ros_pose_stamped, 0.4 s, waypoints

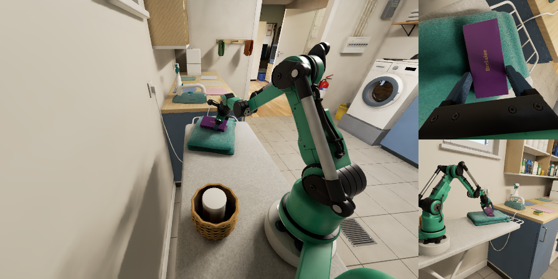R 424 -246 967, 48 -34 -81, 23 -84 49, 59. Camera 56 271 1288, 53 -64 -56, -77 -63 0
pose: {position: {x: 0.4238, y: -0.2464, z: 0.9669}, orientation: {x: 0.935, y: 0.174, z: 0.216, w: 0.220}}
gripper: {position: 0.0590}

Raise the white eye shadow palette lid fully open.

pose: {position: {x: 0.4215, y: -0.2362, z: 0.9715}, orientation: {x: 0.882, y: 0.195, z: 0.226, w: 0.364}}
gripper: {position: 0.0532}
